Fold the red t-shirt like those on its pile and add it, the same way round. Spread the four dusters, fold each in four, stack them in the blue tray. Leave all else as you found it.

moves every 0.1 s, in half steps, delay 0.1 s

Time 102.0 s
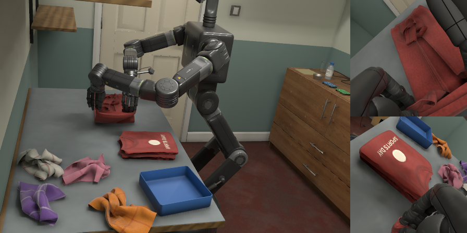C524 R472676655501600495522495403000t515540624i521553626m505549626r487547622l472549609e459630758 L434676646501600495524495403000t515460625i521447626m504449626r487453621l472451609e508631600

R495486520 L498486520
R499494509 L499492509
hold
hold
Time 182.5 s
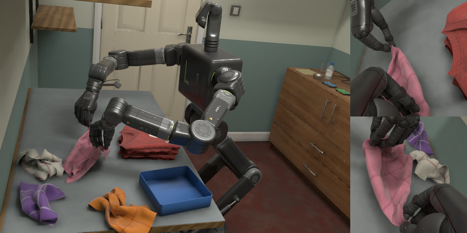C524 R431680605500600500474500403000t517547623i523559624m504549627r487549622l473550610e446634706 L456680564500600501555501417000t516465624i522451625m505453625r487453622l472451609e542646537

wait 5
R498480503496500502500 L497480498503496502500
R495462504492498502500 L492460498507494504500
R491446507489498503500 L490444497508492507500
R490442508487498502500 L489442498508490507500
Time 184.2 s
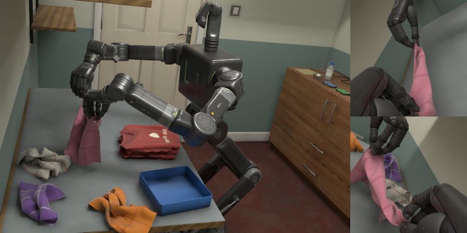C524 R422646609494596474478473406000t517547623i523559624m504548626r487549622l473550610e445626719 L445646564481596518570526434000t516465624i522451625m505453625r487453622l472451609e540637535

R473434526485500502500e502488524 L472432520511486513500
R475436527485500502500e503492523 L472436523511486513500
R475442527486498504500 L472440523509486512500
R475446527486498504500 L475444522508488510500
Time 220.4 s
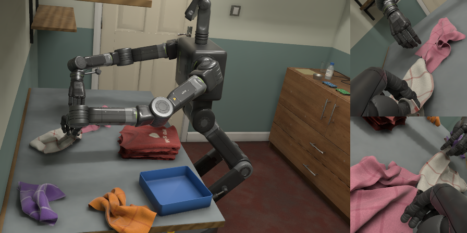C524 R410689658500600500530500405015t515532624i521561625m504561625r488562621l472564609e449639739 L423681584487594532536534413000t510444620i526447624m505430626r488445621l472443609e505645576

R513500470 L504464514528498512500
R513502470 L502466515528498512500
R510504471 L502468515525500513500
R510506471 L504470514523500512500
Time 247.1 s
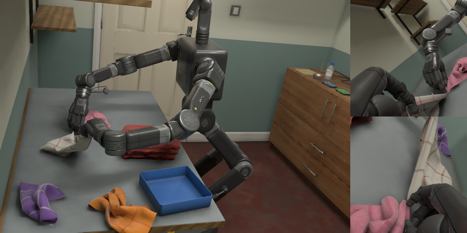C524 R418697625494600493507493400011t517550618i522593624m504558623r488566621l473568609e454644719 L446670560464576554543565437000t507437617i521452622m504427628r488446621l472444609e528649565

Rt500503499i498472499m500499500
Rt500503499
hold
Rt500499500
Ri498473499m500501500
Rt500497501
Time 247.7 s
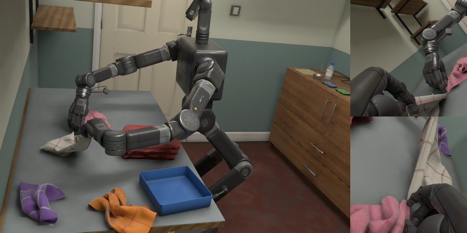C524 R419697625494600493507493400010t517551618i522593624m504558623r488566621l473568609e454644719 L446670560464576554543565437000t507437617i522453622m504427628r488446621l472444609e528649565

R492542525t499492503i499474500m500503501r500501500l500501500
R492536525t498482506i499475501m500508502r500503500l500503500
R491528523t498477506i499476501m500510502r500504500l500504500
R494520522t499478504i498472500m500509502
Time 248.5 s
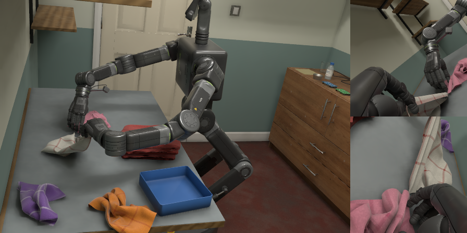C524 R418696628494600500507500400021t516539622i521588626m504564625r488573621l472576609e453642720 L446669558463575554543566438000t507437617i522453622m504428628r488446621l472444609e529648564

R500458504t503524488i499484499m500492497l500499500
R502450501t498475506i500489500m500509502r500497500l500496500
R501452503
R502464504i501497500r500497500
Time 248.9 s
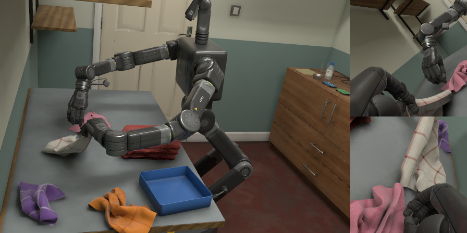C524 R417687628493600501506502400016t516537622i520571626m504566625r488571621l472573609e452638721 L446668557463575554543566439000t507437617i522453622m504428628r488446621l472444609e529648564

R501478503
hold
hold
hold
R505494512500508500500t500498500i500502500m500502500r500502500l500501500
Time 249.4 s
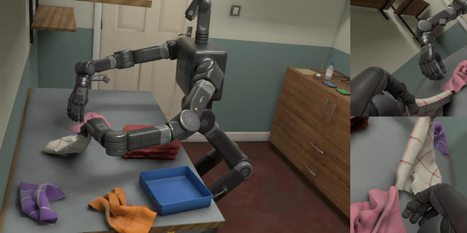C524 R417685628493600501506502400029t515525624i521569625m504569625r488570621l472572609e451637721 L446668557463575555543566439000t507437617i522453622m504428628r488446621l472444609e529648564

R506490525498518499500e489494535
R506488534498526499500r500501500
R506488536499530497500l500501500
R507490539499532497500
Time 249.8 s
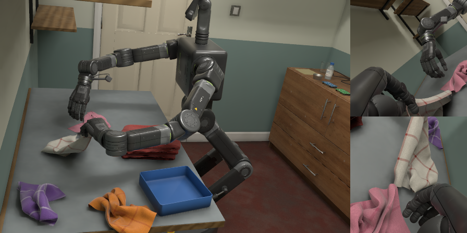C524 R418683633494600502493501400033t515523624i521571625m504571625r488571621l472573609e449636730 L446668558463575555543566439000t507437617i522453622m504428628r488446621l472444609e529648564

R508490542497534498500
R509492545497536498500
R507494546498538496500
R508496549500538496500
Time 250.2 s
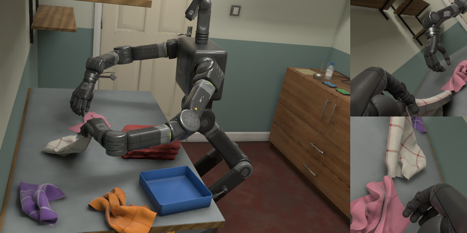C524 R420682641496600501469500405033t515523624i521571625m504571625r488571621l472573609e448636741 L446668557463575555543566439000t507437617i522453622m504428628r488446621l472444609e529648564

R508496549499540497500
R508498549499540497500e500498539
R507500551499542497500e501500538
R505502550498540499500e503504534
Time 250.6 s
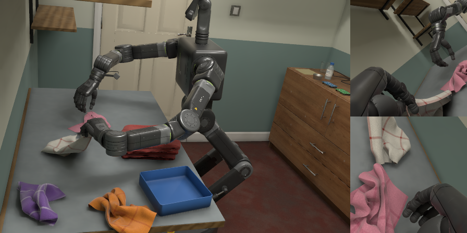C524 R421681649498600501447500415033t515523624i521571625m504571625r488571621l472573609e448636747 L446668557463575555543566439000t507437617i522453622m504428628r488446621l472444609e529648564

R506508548498540499500e505510531
R507512546498538499500
R509514545499536497500
R506514541501532498500
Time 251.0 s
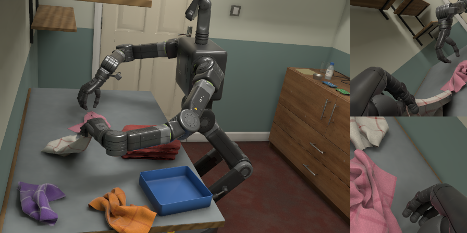C524 R422684660499600500423499436033t515523624i521571625m504571625r488571621l472573609e449638756 L446668557463575555543566439000t507437617i522453622m504428628r488446621l472444609e529648564

R505514538500530500500
R506516534500526500500
R503512530500522500500
R503508518500514500500
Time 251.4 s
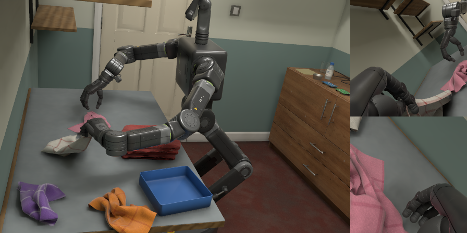C524 R423687667499600500412499453033t515523624i521571625m504571625r488571621l472573609e450641759 L446668557463575555543566439000t507437617i522453622m504428628r488446621l472444609e529648564

hold
hold
hold
R497504510t500502500i500499500m500499500r500499500l500499500
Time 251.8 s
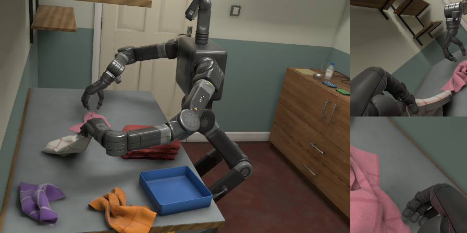C524 R423688668499600500410499457033t515523624i521571625m504571625r488571621l472573609e451642759 L446668557463575555543566439000t507437617i522453622m504428628r488446621l472444609e529648564

R494512515501500498500t501507499i500497500m500498500
R494522518t500502500i500499500m500499500r500499500
R496526514t501507499i500497500m500498500l500499500
R498526508498500499500t500497501i499500500m500499500
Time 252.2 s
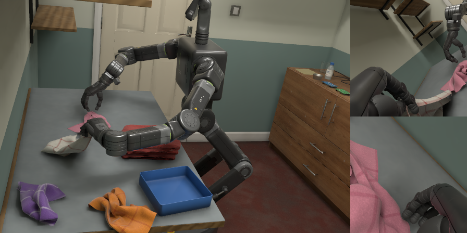C524 R422692671500600501410500457027t515527624i521569625m504570625r488570621l472572609e452643761 L446668558463575554543566439000t507437617i522453622m504428628r488446621l472444609e529648564

R500522504
R501512503i500501500m500501500
hold
hold
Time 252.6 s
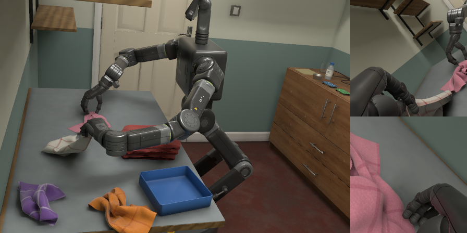C524 R422695671501600500410500457029t515525625i521569625m504569625r488570621l472572609e452645761 L446668557463575555543566439000t507437617i522453622m504428628r488446621l472444609e529648564

hold
R502500501
R502502501
R501504503
R501504503
R501506503
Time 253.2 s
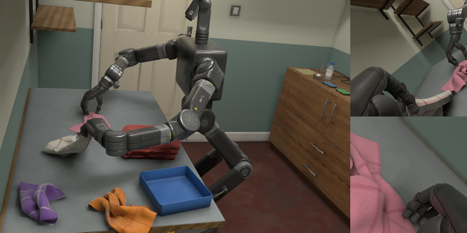C524 R422696671501600500410500457030t515525625i521569625m504570625r488570621l472572609e453645761 L446668557463575555543566439000t507437617i522453622m504428628r488446621l472444609e529648564

R502506504
R502506504
hold
hold
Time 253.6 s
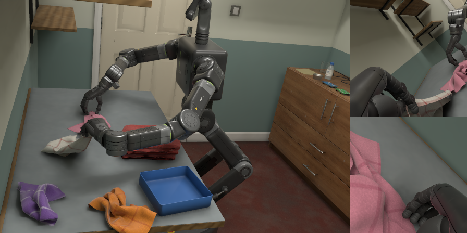C524 R422696671500600500410500457030t515524624i521569625m504569625r488570621l472572609e453646761 L446668557463575555543566439000t507437617i522453622m504428628r488446621l472444609e529648564

Rm500499500
Rt500499499
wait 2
Rt500502500i500498500m500498500r500498500l500497500
Rt500503500i500496500m500496500r500495500l500495500
Rl500495500
R502506504t500504500i500495500m500495500r500495500l500495500
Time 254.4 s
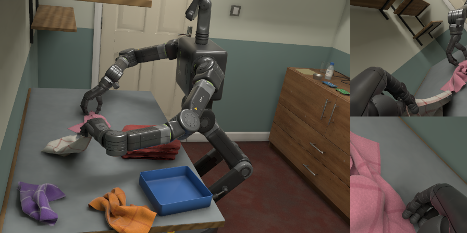C524 R422696671500600500410500457028t515524624i521568626m504567625r488566621l472568609e453646761 L446668558463575555543566439000t507437617i522453622m504428628r488446621l472444609e529648564

Ri500494500m500495500r500495500l500495500
Rt500504500i500497500m500495500l501495500
Rt500505500i500499499m500495500r500495500l501495500
Rt500504500m500495500r500495500l500495500
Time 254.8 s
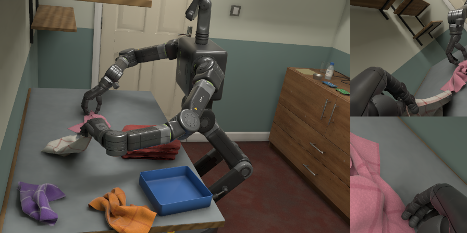C524 R422696671500600499410500457022t515527624i521567626m504561625r488561621l473562609e453646761 L446668557463575555543566439000t507437617i522453622m504428628r488446621l472444609e529648564

Rt500505500m500495500r500495500l500495500
Rt500506500m500499500r500495500l500495500
R504506505t500506500i500501501r500495500l500495500
Ri500501500r500495500l500495500
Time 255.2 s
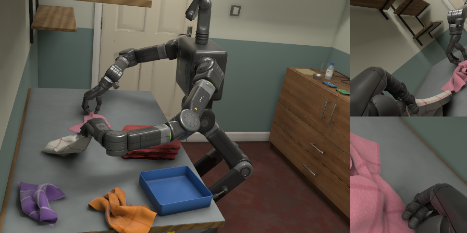C524 R422696671500600500410500457019t515529625i521567625m504561626r488555622l472555609e453646761 L446668557463575554543566439000t507437617i522453622m504428628r488446621l472444609e529648564

R502506504t501517495i500493498m500493498r500503500l500504500
Rt503531487i499484495m500488496r500503500l500505500
Rt505540479i499479493m501486494
Rt504528484l500501500
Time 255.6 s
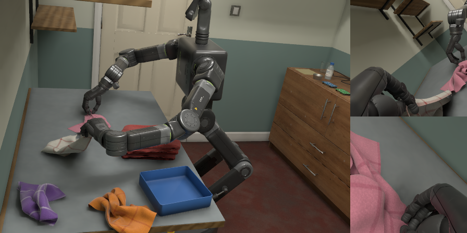C524 R422696671500600500410500457000t516544621i520559623m504557624r488556622l472558609e453646761 L446668557463575555543566439000t507437617i522453622m504428628r488446621l472444609e529648564

Rm501489495l500499500
Ri500484494m500488495r500499500l500498500
R503504502t504528484m500487495r500498500
R503506502l500498500
Ri498484493r500498500
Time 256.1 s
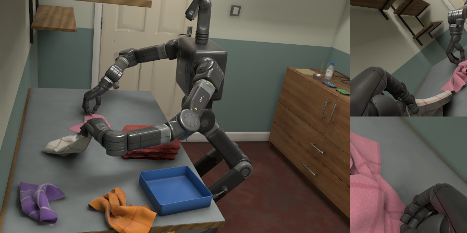C524 R422696671500600500410500457000t517544621i522559624m504557625r488555622l472557609e453646761 L446668557463575555543566439000t507437617i522453622m504428628r488446621l472444609e529648564

Rt503529483i498483493m501486494
hold
hold
hold
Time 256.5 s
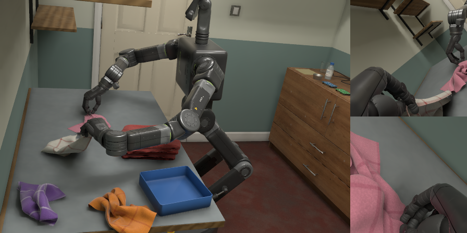C524 R422696671500600500410500457000t517544621i523559624m506557625r488553622l472556609e453646761 L446668558463575555543566439000t507437617i522453622m504428628r488446621l472444609e529648564

Rt503529483
hold
hold
R505504503
hold
Rl501499500
R504506500m499486494
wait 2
R504506505r500499500
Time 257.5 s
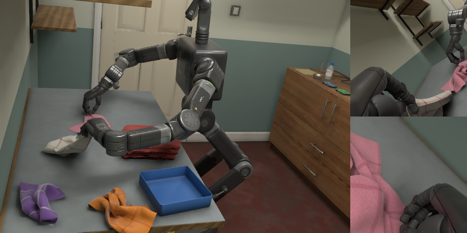C524 R422696671500600500410500457000t517544621i522559624m503556625r488553622l473555609e453646761 L446668557463575555543566439000t507437617i522453622m504428628r488446621l472444609e529648564

hold
R501494503500500500500t504530483
R502486504
R503478506
R502474508i497482493r500499500l500499500
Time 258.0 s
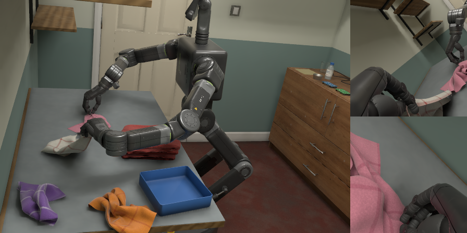C524 R422695671500600500410500457000t517544622i523559624m503557626r487553622l473555609e452645761 L446668557463575554543566439000t507437617i522453622m504428628r488446621l472444609e529648564

R497474510m502485493
R492476518
R486480527t504528483i501482492r500499500
R485486533
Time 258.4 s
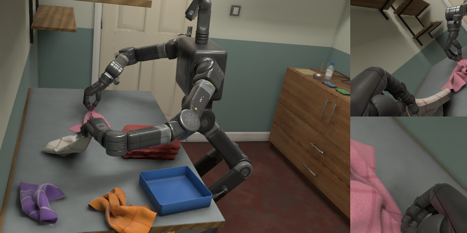C524 R421690673500600500410500457000t517547621i519558624m505553625r487552622l473554609e452643763 L446668557463575555543566439000t507437617i522453622m504428628r488446621l472444609e529648564

R489490526l500499500
R494494515t502528483
Rm500489495r500499500
hold
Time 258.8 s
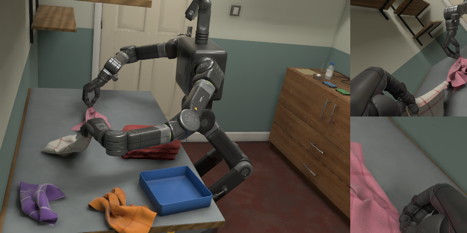C524 R419688677500600500410500457000t519548621i524558624m505551624r487551622l473553609e453642767 L446668558463575554543566439000t507437617i522453622m504428628r488446621l472444609e529648564

hold
hold
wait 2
B499497500
B498488500
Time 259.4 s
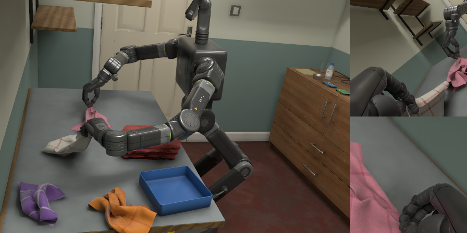C524 R419688677500600500410500457000t519548621i524558624m506551625r487551622l473553609e453642767 L446668558463575555543566439000t507437617i522453622m504428628r488446621l472444609e529648564

B495475500
B492463499
B490453499
B489445499
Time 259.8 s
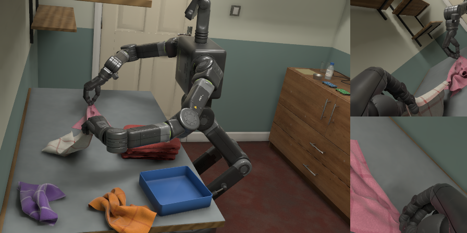C524 R418689690500600500410500457000t519548621i524558625m506551625r487551622l473553609e453642784 L445668570463575555543566439000t507437617i522453622m504428628r488446621l472444609e529648580

B488440499
L502498501 B488440499
B488441499
B489446499
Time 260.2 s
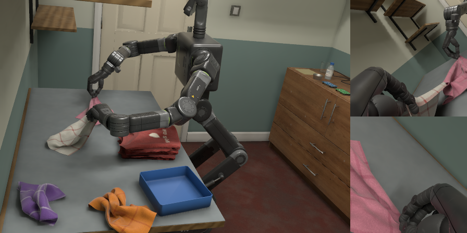C524 R417689717500600500410500457000t519548621i524558625m506551625r487551622l473553609e451642810 L444668598463575555543566438000t507437617i522453622m504428628r488446621l472444609e527648607

B490453499
B492462499
B495474499
B498487500
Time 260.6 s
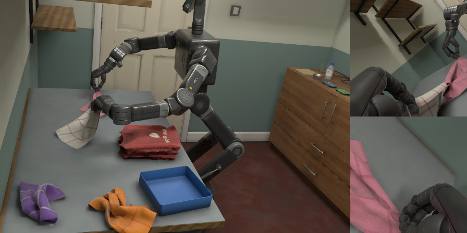C524 R416688738500600499410500457000t519548621i524558625m506551625r487551622l473553609e451642828 L443668618463575554543566438000t507437617i522453622m504428628r488446621l472444609e525648625

hold
hold
R503498499
hold
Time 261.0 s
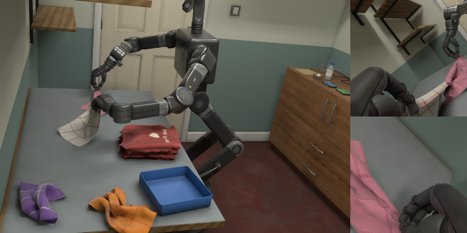C524 R416689738500600500410500457000t519548621i524558625m506551625r487551622l473553609e451642828 L443669618463575555543566438000t507437617i522453622m504428628r488446621l472444609e525648625

hold
hold
hold
hold
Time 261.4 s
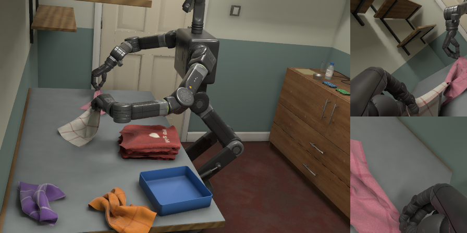C524 R416689739500600500410500457000t519548621i524558625m506551625r487551622l473553609e451642829 L443668619463575555543566438000t507437617i522453622m504428628r488446621l472444609e526648625

hold
hold
L502498504498500499500
R503498506 L504504509493502496500
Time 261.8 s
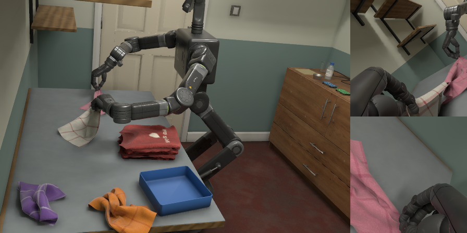C524 R416689739500600500410500457000t519548621i524558625m506551625r487551622l473553609e451642829 L443668619463575555543566438000t507437617i522453622m504428628r488446621l472444609e526648625

R504498509500498500500 L507512516486506492500
R504498514 L510518522480508491500
R504496514500496500500 L512520523478508490500
R504496514 L511522525476508486500
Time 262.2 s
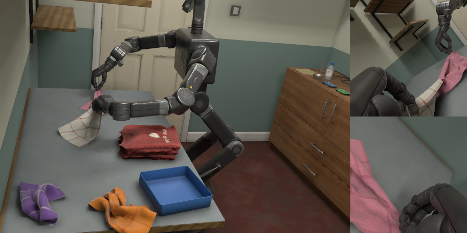C524 R416689741500600500410500456000t519548621i524558625m506551625r487551622l473553609e452642831 L444672622469582548543557430000t507437617i522453622m504428628r488446621l472444609e528648624

R502498513500496500500 L511526525474510485500
R500498512500496500500 L510528527471512485500
R498498511500496500500 L510528527471512485500
R498498508500496500500 L511526525471512485500
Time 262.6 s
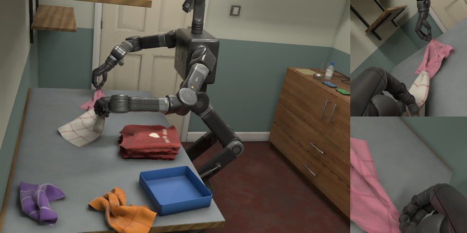C524 R417688743500600500411500454000t519548621i524558625m506551625r487551622l473553609e452641833 L447678626481593533543538418000t507437617i522453622m504428628r488446621l472444609e530648624

R499498506500494500500 L513526526470512484500
R496498502499494502500 L512524523471512485500
R493496500499494502500 L510524522472514488500
R489498498500492500500 L505526519476514490500
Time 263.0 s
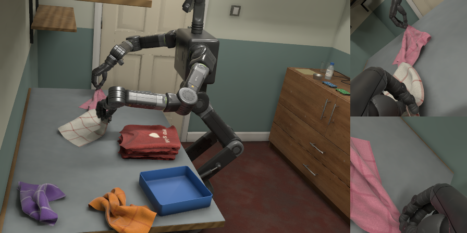C524 R416688743500600500413500450000t519548621i524558625m506551625r487550622l473553609e452641834 L449684629493599514538516409000t507437617i522453622m504428628r488446621l472444609e530647623

R485498498498492499500 L496530514479512492500
R478500494498492499500 L483532506485510494500
R476500493500494500500 L474530501490508497500
R485500494 L481520500495504497500
